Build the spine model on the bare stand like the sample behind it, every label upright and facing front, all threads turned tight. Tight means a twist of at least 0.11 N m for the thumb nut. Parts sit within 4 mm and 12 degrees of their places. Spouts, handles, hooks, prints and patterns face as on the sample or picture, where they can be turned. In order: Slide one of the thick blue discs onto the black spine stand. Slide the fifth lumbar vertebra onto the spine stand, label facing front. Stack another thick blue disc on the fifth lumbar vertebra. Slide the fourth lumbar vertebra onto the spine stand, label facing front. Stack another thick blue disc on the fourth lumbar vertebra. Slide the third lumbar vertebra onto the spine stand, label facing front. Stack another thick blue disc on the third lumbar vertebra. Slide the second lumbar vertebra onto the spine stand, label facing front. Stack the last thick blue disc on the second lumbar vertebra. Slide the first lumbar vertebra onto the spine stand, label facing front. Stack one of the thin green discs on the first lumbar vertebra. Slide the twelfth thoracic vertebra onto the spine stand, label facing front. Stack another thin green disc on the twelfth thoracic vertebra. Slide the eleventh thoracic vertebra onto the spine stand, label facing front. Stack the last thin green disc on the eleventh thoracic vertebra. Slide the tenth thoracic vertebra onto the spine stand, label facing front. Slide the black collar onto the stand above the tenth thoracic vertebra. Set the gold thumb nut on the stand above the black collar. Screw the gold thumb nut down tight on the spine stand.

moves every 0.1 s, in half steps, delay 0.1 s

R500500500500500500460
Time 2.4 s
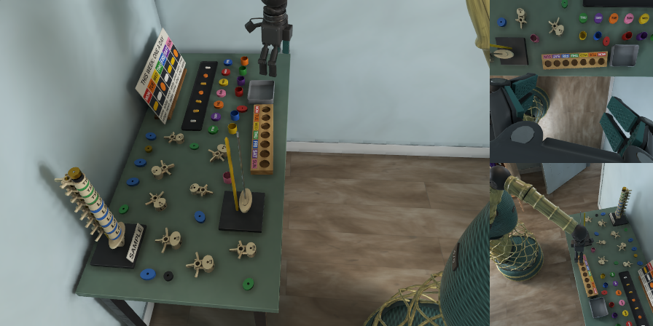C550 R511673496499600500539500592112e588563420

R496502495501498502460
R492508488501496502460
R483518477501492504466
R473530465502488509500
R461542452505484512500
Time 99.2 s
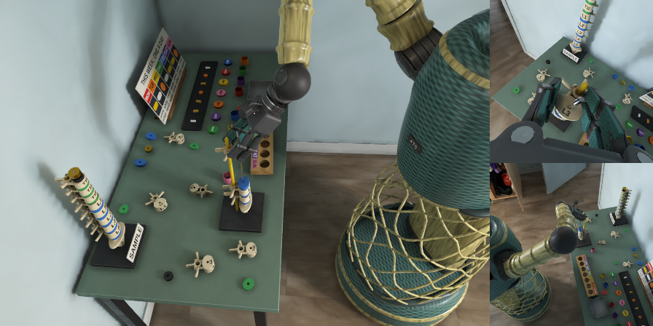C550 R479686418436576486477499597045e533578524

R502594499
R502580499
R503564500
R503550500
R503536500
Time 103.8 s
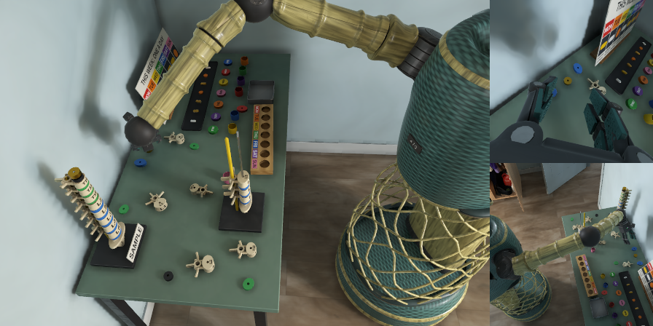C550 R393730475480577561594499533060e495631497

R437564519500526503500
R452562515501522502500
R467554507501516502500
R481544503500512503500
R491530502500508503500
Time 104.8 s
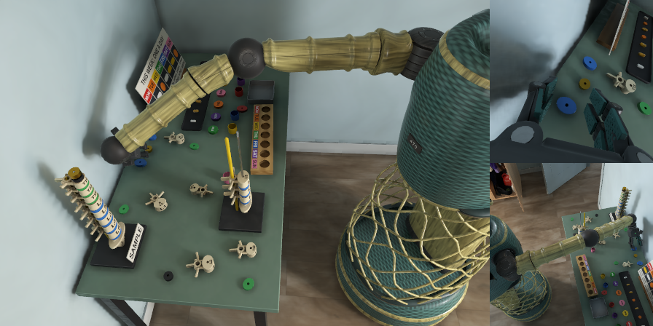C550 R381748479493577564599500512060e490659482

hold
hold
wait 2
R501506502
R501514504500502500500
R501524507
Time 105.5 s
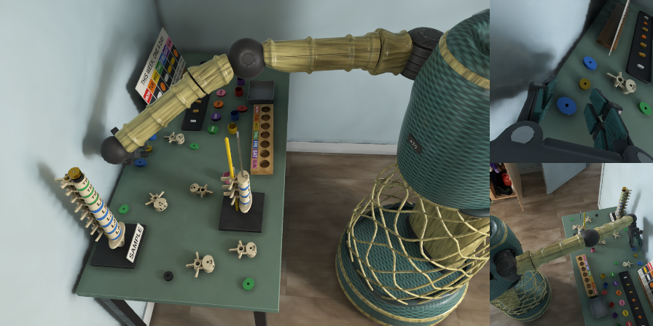C550 R381749479493577564599500511060e490660482

R501532507
R501532504
R500524503e500522503
R500514503
R501508502
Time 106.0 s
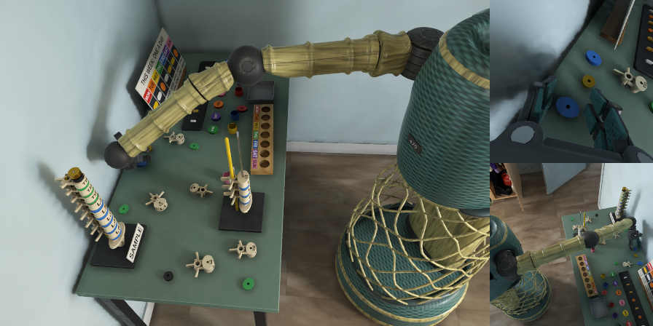C550 R381756480493577564599499511060e489666482

hold
hold
R500498500
hold
R500500500500502500475
hold
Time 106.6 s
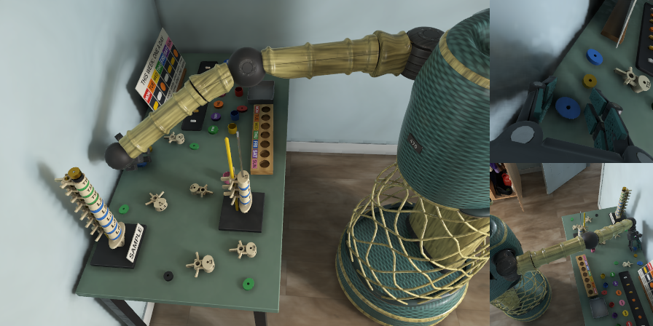C550 R381757481493577564599500511060e489667482

hold
hold
hold
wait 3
R502496499
R502490499
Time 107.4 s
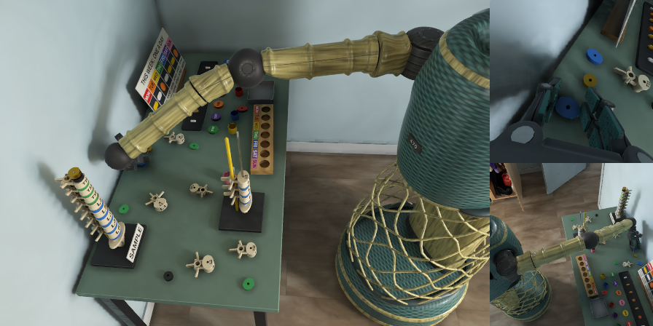C550 R381757481494577564599500510044e489667481

R500480500
R500462500500498500500
R505444496500496500500
R522428486500490500500e508414538
R540420473500482500500
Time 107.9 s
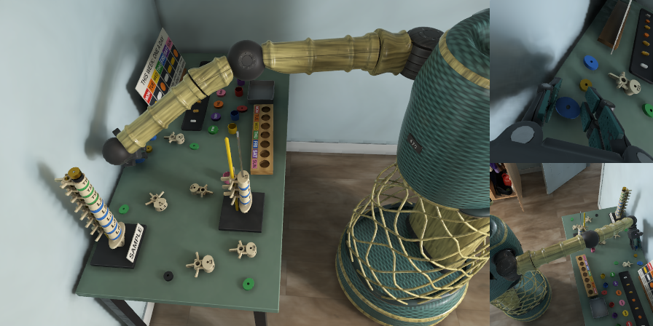C550 R382747480492576564599500513044e490654486

R555420466500476500500
R564424461499474498500
R568426460499472498500e532396547
R568428460499472498500e535406544
R567430461500472497500e537414537
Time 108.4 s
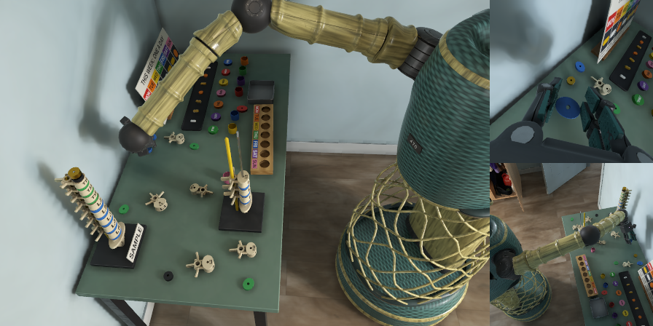C550 R398726470475576560593501537044e498622499

R567428459500472497500e540418534
R568428460500470500500e544422536
R567428461500470500500e545428538
R567426461500468497500e545432538
R566426460500468497500e548436538
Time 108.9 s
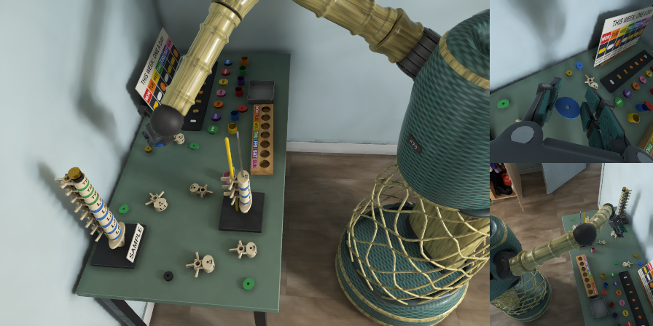C550 R417707460459576550578501562044e511601509

R566426460499468498500e548442538
R567426461500466500500e549446539
R565426463502466499500e549450539
R564426461500466497500e549456539
R564426458499466498500e549460542
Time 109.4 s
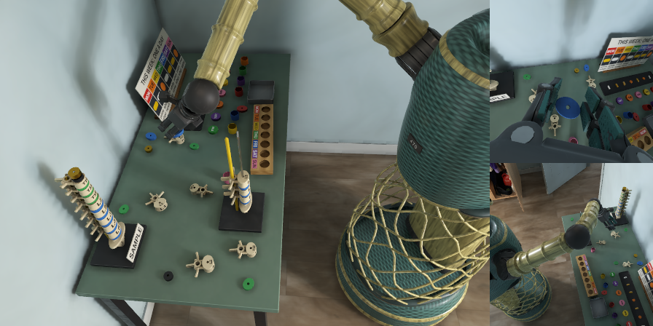C550 R435686449446576535554500584044e524586520

R566430457500464500500e548466541
R567432456500464500500e545470538
R570434453499466498500e544474536
R571440450500466497500e539478530
R572446446502466499500e535480525
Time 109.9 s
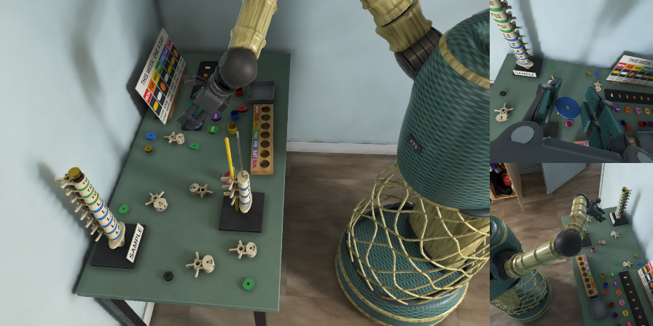C550 R454668437437576515523500597044e537578530

R573454443500468500500e528484518
R573462443499470498500e523486512
R564470448499474498500e518488506
R553478455499480498500e513490500
R541488465500486497500e507492496
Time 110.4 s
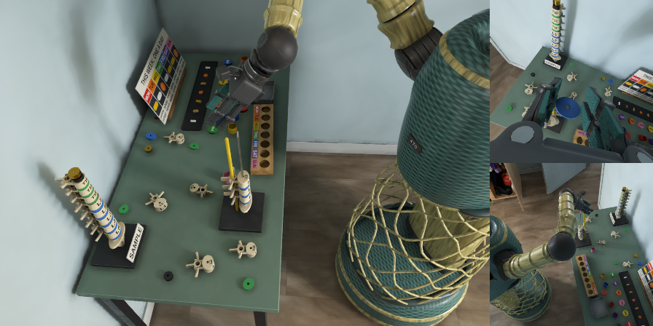C550 R474656422436576496494500600044e543574533

R530490474500488500500e505494496
R520494483500492500500e502498499
R511498491
hold
R500500497
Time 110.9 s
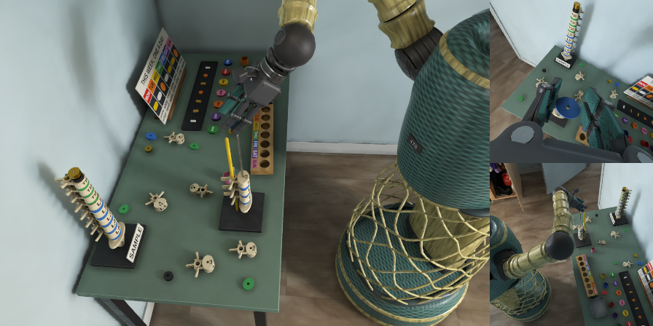C550 R479655418436577493488500599044e544573532

hold
hold
hold
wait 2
R501506502500498500500
R501512502498498501500
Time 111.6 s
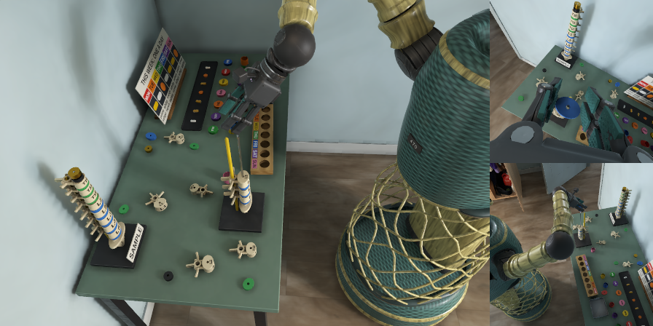C550 R479655418436577492488500599044e544573532

R501520502
R503522500
R502520499501498502500
R502516499
R500510500500500500500
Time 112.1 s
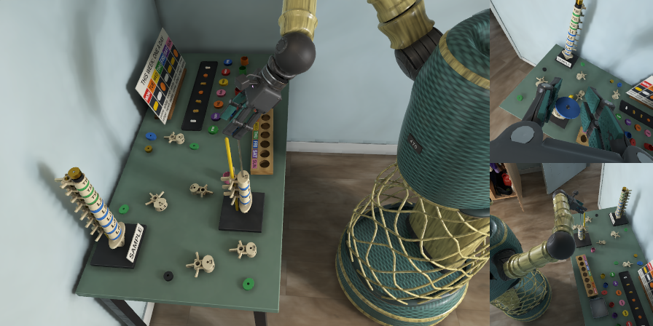C550 R480661418435576492487500599044e543574532

R500506500
hold
hold
hold
R500508500
R500518500e489508499
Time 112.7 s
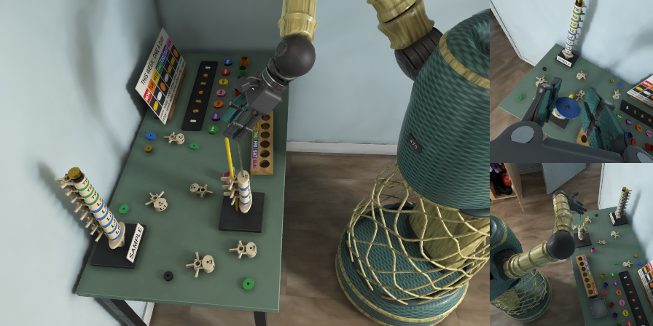C550 R479662418436576492487500599044e542574531

R502534499e483512496
R500546500e481512490
R500562500e474516485
R502572499e468520480
R502584499e461526478
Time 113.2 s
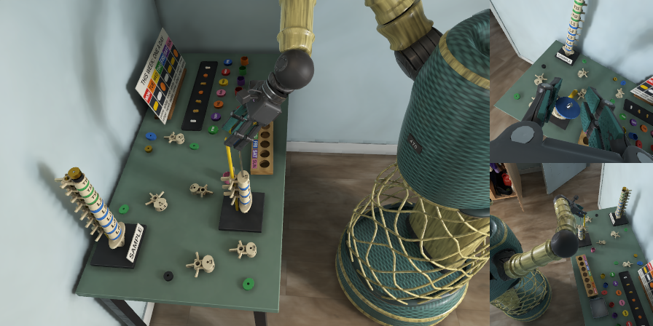C550 R479677418435576492487500599044e535578528

R502592499e455530475
R502588499e457532474
R500580500e459534477
R501570502
R503556500
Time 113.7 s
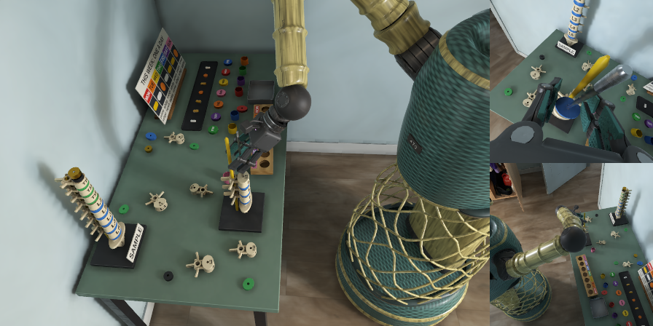C550 R479698418436576492487500599044e524587521

R502542499
R502530499
R500516500
R500508500
hold
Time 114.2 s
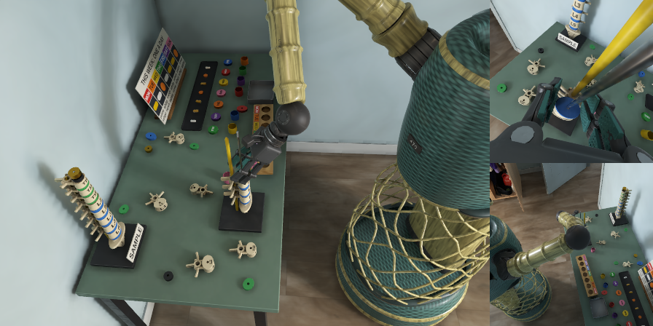C550 R479707418435576492487500599044e520591518

hold
hold
R500500500500500500514
hold
hold
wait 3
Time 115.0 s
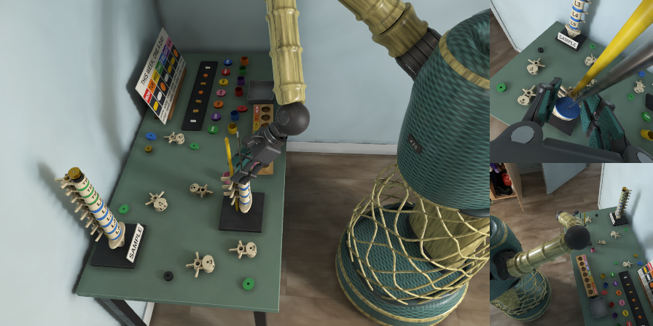C550 R479708418436576492487500599054e520591518

hold
hold
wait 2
R506498500
R511498501
R525494502
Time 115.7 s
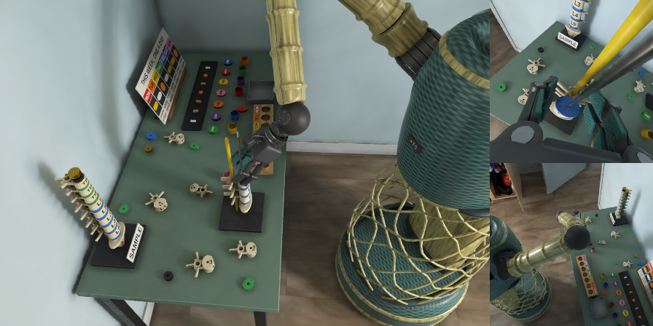C550 R480707418436576492487500599058e520590518

R544490505
R555486503499500498500
R556486497499498496500
R543488476502498487500e507486486
R526488444504498480500e497488460
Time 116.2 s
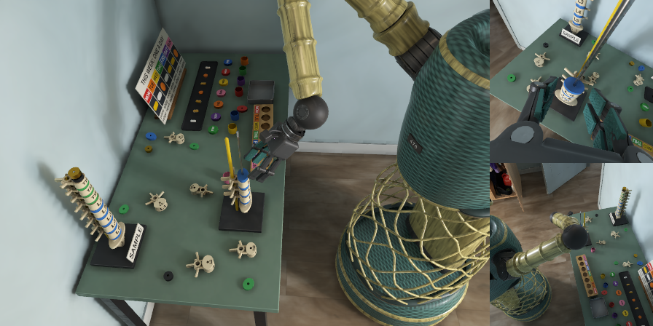C550 R494704417439579491486500599058e524586517

R511486417503500476500e492490438
R503480402503504476500e487494427
R492478401502510477500e484502419
R478484406501516483500e481508416
R460498419501522492500e480514415
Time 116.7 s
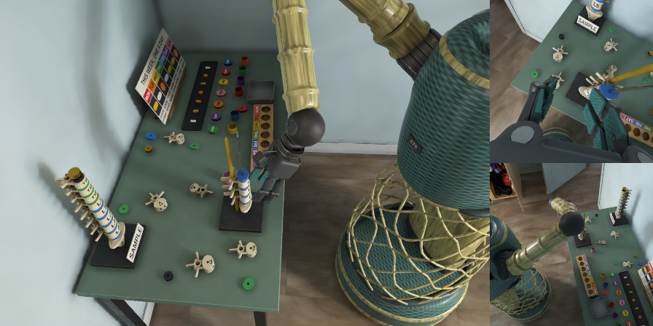C550 R493699392456590497494500600058e520585496

R440516436500526500500e481520416
R426534453499524508500e481526422
R419550467499520514500e479532426
R421560478500516516500e477536433
R423566481500512516500e477542436
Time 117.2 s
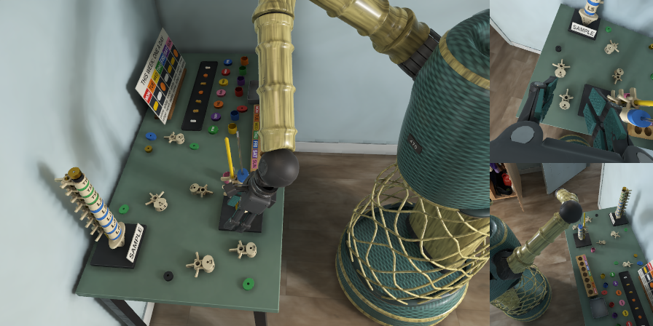C550 R473709379451587508515500599058e514593474

R428572483501508517500e478548437
R433578483503506516500e478554440
R439578484502504514500e479556444
R446580486500502513500e478558450
R457576489501500510500e481556456
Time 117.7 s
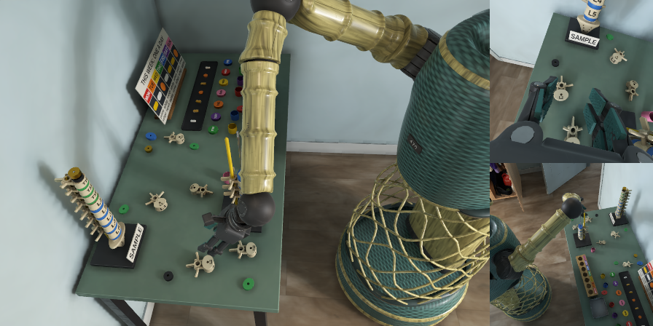C550 R456731374442580513521500598058e508609458

R468568490502500509500e484550463
R479558494501500507500
R490546498500498506500
R494530502
R497516503500500503500
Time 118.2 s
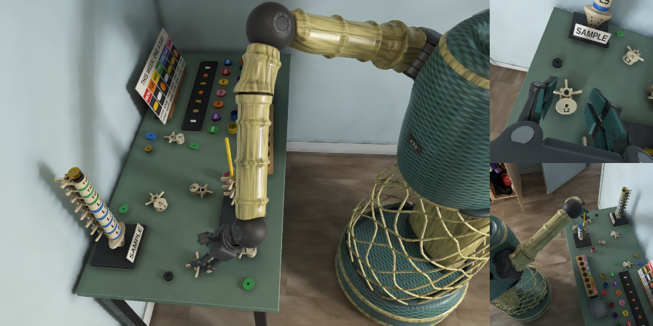C550 R450745373438577513521500598058e505619450

hold
hold
hold
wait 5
R500508500
R500518500
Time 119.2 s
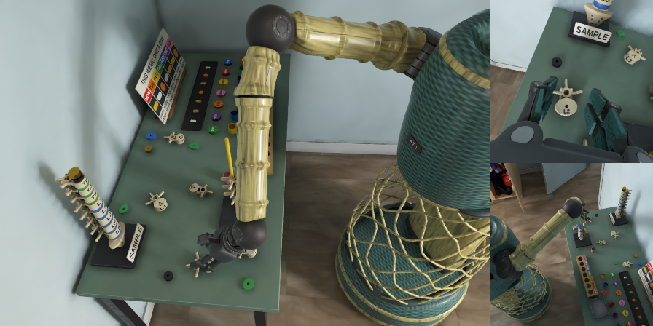C550 R450746373437577513521500598058e505620450

R497530500
R496538501e490528495
R496536501e490528495
R496528501e493522495
R497516500
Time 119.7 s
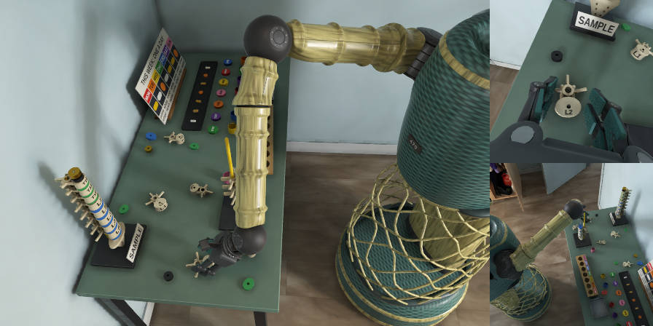C550 R449755373437577514521500598058e503626448

R500506500500498500500
R500502500
hold
hold
hold
R500500500500500500476
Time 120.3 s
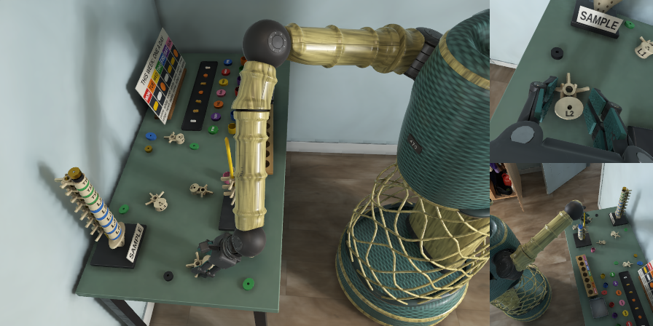C550 R449756373437577513520500598058e503627448

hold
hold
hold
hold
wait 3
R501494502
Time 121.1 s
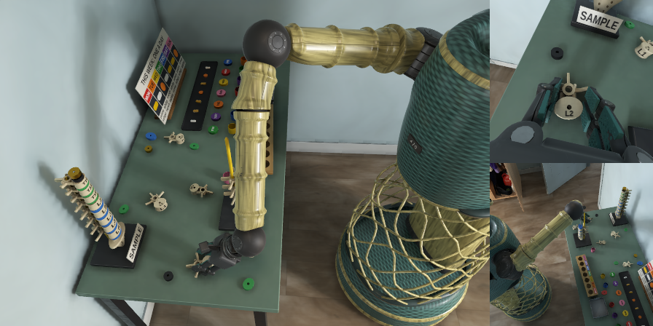C550 R449756373437577513520500598044e503627448

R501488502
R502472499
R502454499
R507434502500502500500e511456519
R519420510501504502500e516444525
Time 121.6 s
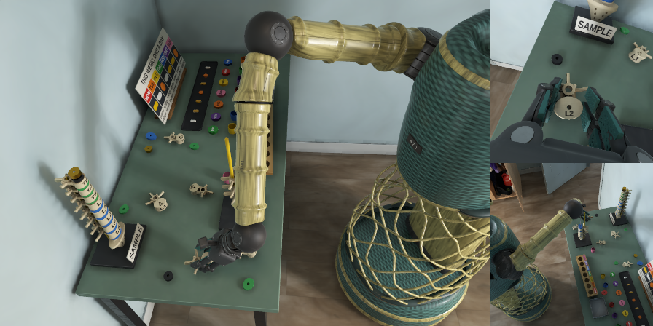C550 R450746373437577513521500598044e505620450

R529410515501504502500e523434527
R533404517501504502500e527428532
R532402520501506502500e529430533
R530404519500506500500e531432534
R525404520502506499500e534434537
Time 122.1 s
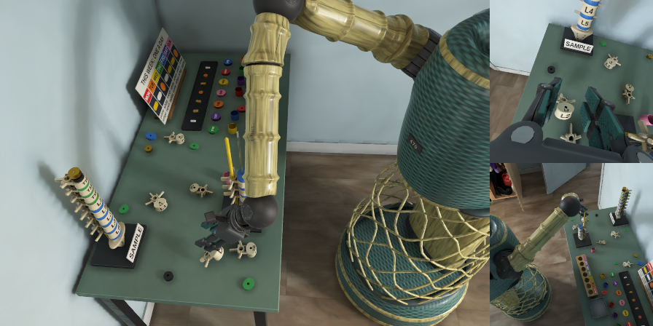C550 R458721378437576516524500597034e512600460

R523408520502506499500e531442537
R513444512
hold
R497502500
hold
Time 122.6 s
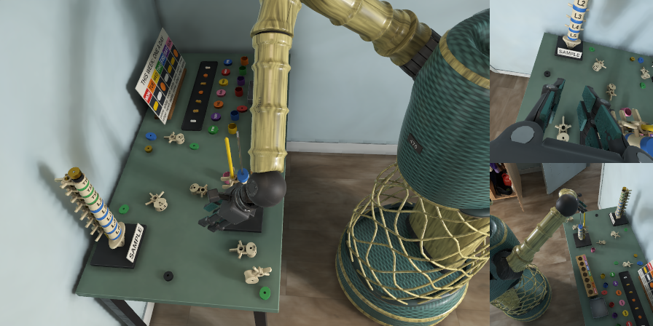C550 R461708381438576518527500596034e517593465

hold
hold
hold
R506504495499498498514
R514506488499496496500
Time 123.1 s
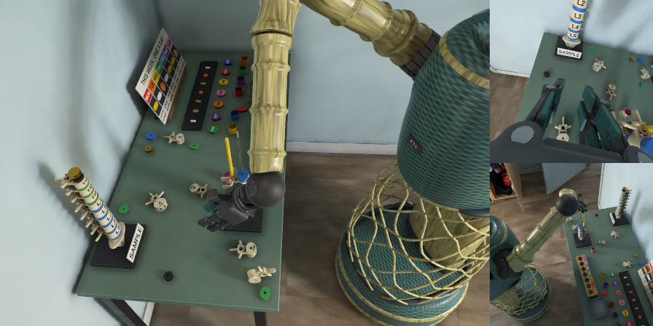C550 R462708380438576517526500596034e517593465

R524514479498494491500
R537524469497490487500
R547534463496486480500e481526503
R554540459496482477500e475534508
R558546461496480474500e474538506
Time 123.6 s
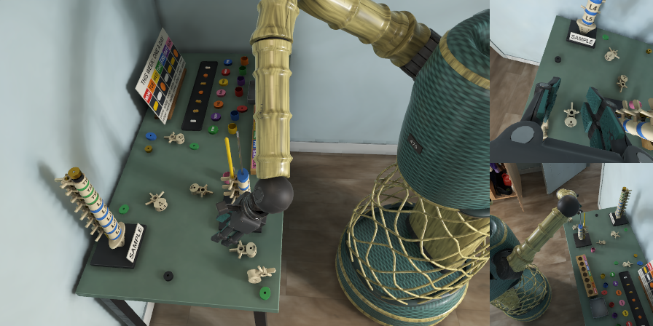C550 R472716372448585509516500599048e513598464

R560552465496480474500e471542506
R555554469496480474500
R549556474498478476500
R540554476499480480500
R532548478500484484500e478544495
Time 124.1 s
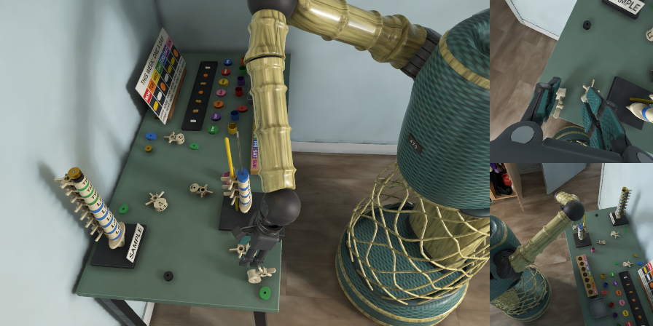C550 R486731363467595499496500600048e506609464

R523538483501488489500e480540496
R512530490501490492500
R505518496
R502510499500498497500
R502504499
